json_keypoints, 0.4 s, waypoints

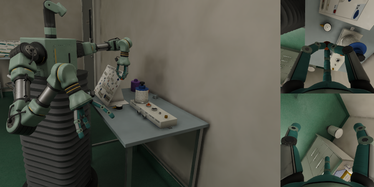R 503 -347 191, 53 0 -85, 70 -56 44, 142, tips 0 -82 147, 71 41 147, -71 41 147. L 358 312 250, -7 -5 -100, -1 100 -5, 7, tips 0 10 146, 10 -7 146, -11 -6 146. Base. Camera 874 -967 547, -27 92 -29, 96 29 5
{"right": {"points": [439.2, -347.3, 292.7, 446.3, -301.7, 155.4, 559.7, -393.1, 226.6], "thumb": [0.0, -81.9, 146.7], "index": [70.7, 40.8, 146.7], "middle": [-70.7, 40.8, 146.7]}, "left": {"points": [365.7, 317.9, 369.4, 357.7, 325.7, 249.1, 357.9, 298.8, 250.4], "thumb": [0.0, 9.8, 146.0], "index": [10.4, -6.5, 146.0], "middle": [-10.6, -6.4, 145.7]}, "base": [0.0, 0.0, 0.000]}

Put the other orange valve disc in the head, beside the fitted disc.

{"right": {"points": [440.9, -348.7, 291.4, 447.8, -303.0, 154.1, 561.3, -394.5, 225.1], "thumb": [0.0, -81.8, 146.7], "index": [70.7, 40.8, 146.8], "middle": [-70.7, 40.8, 146.8]}, "left": {"points": [367.4, 316.1, 369.3, 359.3, 320.7, 249.2, 359.5, 300.7, 250.1], "thumb": [0.0, 2.6, 142.3], "index": [0.6, -1.0, 140.8], "middle": [-0.8, -2.0, 140.7]}, "base": [-2.3, 25.5, -0.080]}
